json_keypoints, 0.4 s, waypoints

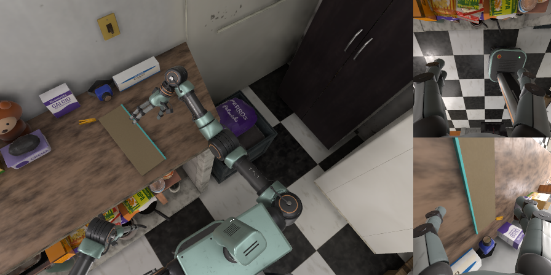R 669 13 1034, -5 67 -74, -6 74 67, 126, tips 0 -75 143, 12 68 147, -12 68 147. L 316 326 917, 0 0 -100, 0 -100 0, 126, tips 0 75 145, 12 -74 147, -12 -74 147. Camera 88 132 2113, 32 -25 -91, -51 -86 5
{"right": {"points": [674.8, -67.5, 1123.0, 673.0, -41.1, 985.1, 664.1, 66.6, 1082.9], "thumb": [0.0, -75.3, 142.8], "index": [11.5, 67.5, 146.6], "middle": [-11.5, 67.5, 146.6]}, "left": {"points": [315.8, 325.7, 1037.2, 315.5, 252.6, 917.2, 315.5, 398.7, 917.2], "thumb": [0.0, 75.1, 145.4], "index": [11.5, -74.1, 146.5], "middle": [-11.5, -74.1, 146.5]}}

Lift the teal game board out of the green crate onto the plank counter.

{"right": {"points": [674.8, -73.0, 1143.5, 672.6, -46.4, 1005.9, 663.9, 60.8, 1102.9], "thumb": [0.0, -71.3, 145.8], "index": [11.5, 70.9, 146.6], "middle": [-11.5, 70.2, 146.7]}, "left": {"points": [315.4, 325.9, 1037.1, 315.2, 252.9, 917.1, 315.3, 399.0, 917.1]}}
